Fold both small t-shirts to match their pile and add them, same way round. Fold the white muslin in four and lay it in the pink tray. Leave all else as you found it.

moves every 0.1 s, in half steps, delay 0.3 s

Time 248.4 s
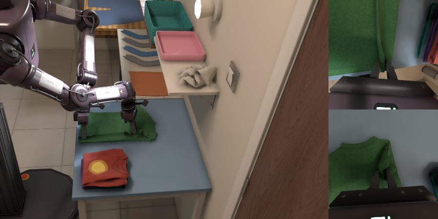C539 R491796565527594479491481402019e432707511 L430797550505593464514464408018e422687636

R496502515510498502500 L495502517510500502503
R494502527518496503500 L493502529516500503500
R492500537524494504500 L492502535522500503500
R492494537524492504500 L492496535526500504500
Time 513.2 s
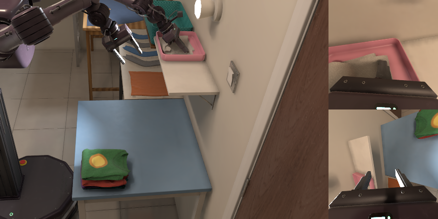C539 R484681550557582509419557487070e415617477 L544697603571569487484498401000e422640638

L499502506
hold
hold
L495492503
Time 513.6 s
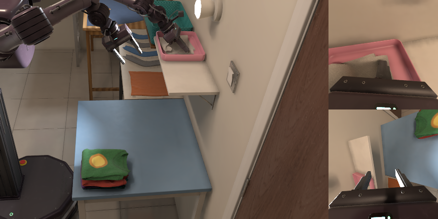C539 R484681550557582509419557487070e415617477 L545697604571569487484497401000e423640637

L495482503
L495468503
L492458501500500500508
L486458502
L481462503500500500516
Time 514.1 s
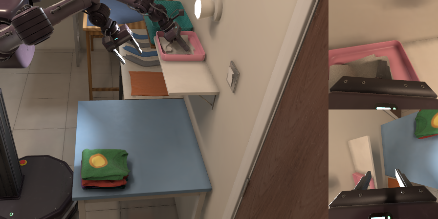C539 R485681550557582509419557487070e415617477 L545694605571569487484498401000e422639637

L476468512
L469470519500500500514
L464472523e481468533
L462472524500500500519
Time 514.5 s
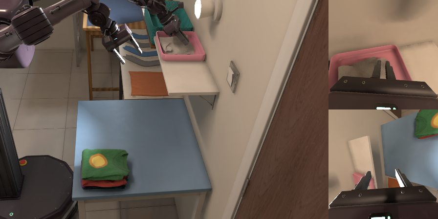C539 R484681550557582509419557487070e415617477 L542686605571569487484498401016e420633640

L460470520500496502500
L463470514501492504527
L466470509501488506500
L467470507501486506530
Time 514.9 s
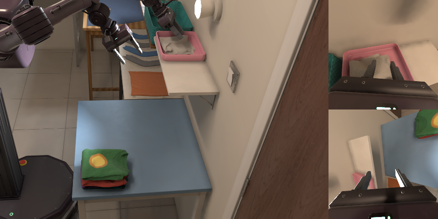C539 R484681550557582509419557487070e415617477 L535680610571569488485498401045e415626648

L467470507503486507500
L468472507503488505518
L473478504501490504500
L479484505501492504500
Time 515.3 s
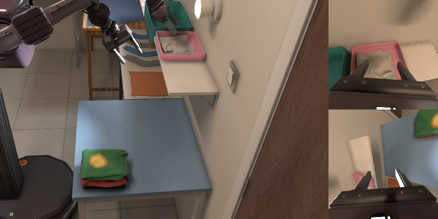C539 R485681550557582509419557487070e415617477 L528674611569572496495499400089e412620648

hold
hold
hold
L496498501
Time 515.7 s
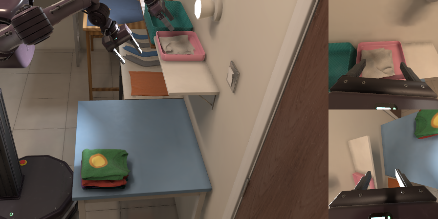C539 R484681550557582509419557487070e415617477 L524670612567574500501500400100e410617647

L496498501500500500497
L502500500500500498500
L508502499501502496500
L516506499499504496500
L522510499499506494500
